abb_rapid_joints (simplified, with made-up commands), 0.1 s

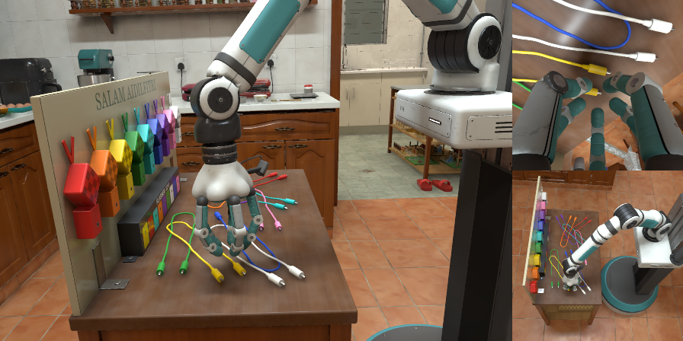R joints -26 48 91 8 41 -61, 576 278 864, -4 8 -100, 16 98 7, 32, tips 0 -25 147, 23 -8 146, 14 19 146, -14 19 146, -23 -8 146. Torso joints 722. Base. Camera 515 908 1184, 1 -96 -28, -100 0 -4
MoveAbsJ [-26.1,48.2,90.7,7.7,41.3,-60.6], v10, fine, tool0;
g_MoveTo 32.0;
Set_thumb [0.0,-24.6,146.9];
Set_index [22.9,-7.5,146.3];
Set_middle [14.0,19.1,146.3];
Set_ring [-14.0,19.1,146.3];
Set_little [-22.9,-7.5,146.3];
Set_torso [722.1];
Set_base [0.0,0.0,0.0];

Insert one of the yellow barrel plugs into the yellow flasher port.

MoveAbsJ [-24.9,48.5,92.9,11.4,39.1,-62.4], v150, fine, tool0;
g_MoveTo 32.4;
Set_index [23.2,-7.7,146.4];
Set_middle [14.3,19.3,146.4];
Set_ring [-14.3,19.3,146.4];
Set_little [-23.2,-7.7,146.4];
